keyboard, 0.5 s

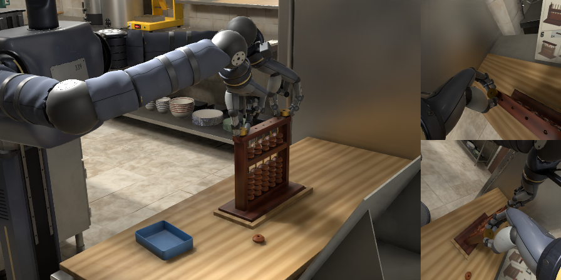R 56 383 1133, 0 100 0, 38 0 92, 20, tips 16 29 124, 24 63 126, 5 64 125, -10 42 56, -22 42 51. L 169 384 1266, -1 100 -1, -95 -1 -31, 19, tips 15 -31 124, 24 -64 125, 6 -65 125, -10 -42 56, -22 -42 51. Base. Camera 614, -1 34 94, 100 3 0

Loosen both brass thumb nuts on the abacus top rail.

R> d1 q32 thumb 0 -21 6 index 2 14 4 middle 0 11 3 L> d1 q32 l1 thumb -4 21 6 index 2 -11 3 middle 0 -13 4 ring 0 1 0
